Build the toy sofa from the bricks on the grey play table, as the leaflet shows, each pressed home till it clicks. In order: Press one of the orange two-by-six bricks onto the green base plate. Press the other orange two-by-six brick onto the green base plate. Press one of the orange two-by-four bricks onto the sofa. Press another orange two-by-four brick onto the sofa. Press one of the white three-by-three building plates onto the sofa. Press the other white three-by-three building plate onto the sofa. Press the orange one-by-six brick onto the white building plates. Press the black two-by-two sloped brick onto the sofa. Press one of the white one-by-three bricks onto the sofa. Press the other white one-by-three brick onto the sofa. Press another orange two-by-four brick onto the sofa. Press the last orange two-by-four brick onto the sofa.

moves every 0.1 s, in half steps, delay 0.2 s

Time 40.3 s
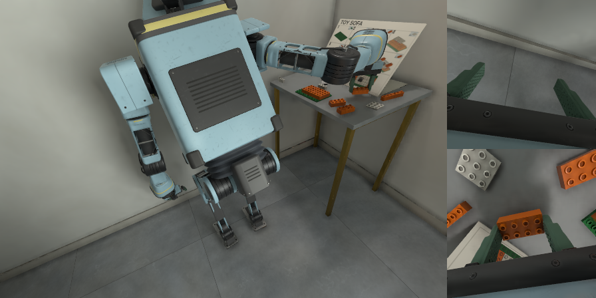C539 R639622474503600501401503516062e584568417 L376756457499584554591479536110e397638408

R407482578499466502500
R404486579501466503500
R403490583501466503500
R405494582499466502500
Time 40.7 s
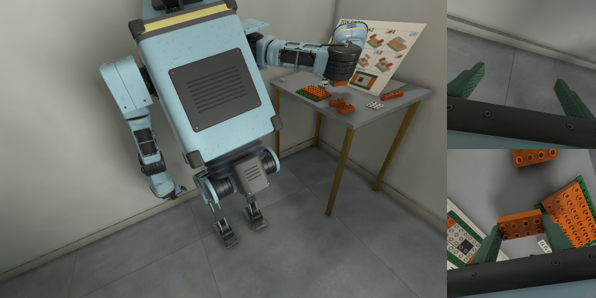C539 R617616492502600501401502490062e587565420 L376756457499584554591479536110e397638408

R412502576499468502500
R420508566499472502500
R441520549500480500500
R465528531502488501500
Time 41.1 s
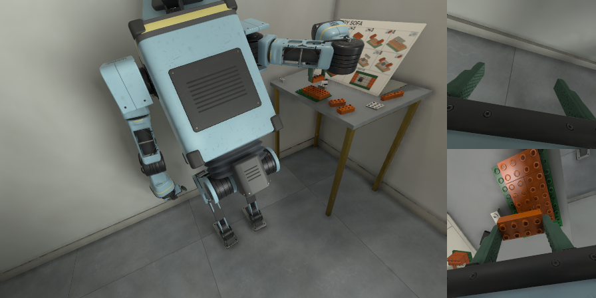C539 R596616508501600501406501466062e594565432 L376756457499584554591479536110e397638408

R484520513502494501500
hold
R500500500
hold
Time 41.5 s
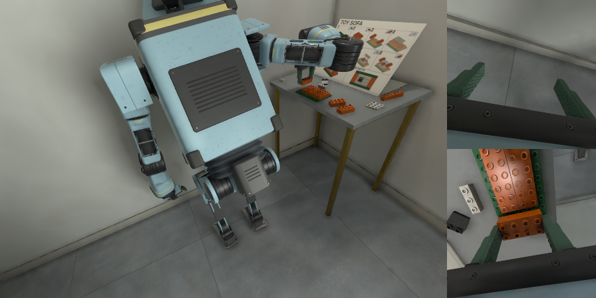C539 R589620514501600501409501458062e596567436 L376756457499584554591479536110e397638408

hold
hold
R500512504499498502500
R498524506
R499530502
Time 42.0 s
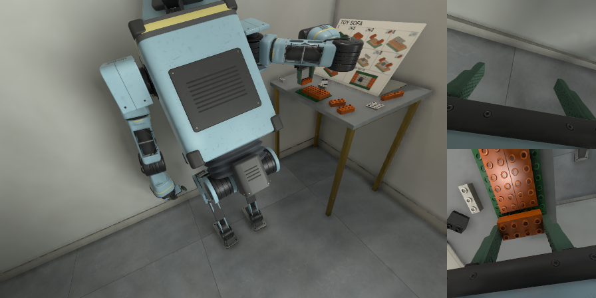C539 R589621514500600501409501458062e596567436 L376756457499584554591479536110e397638408

R501528498
R501524498
R501518498
R501508498
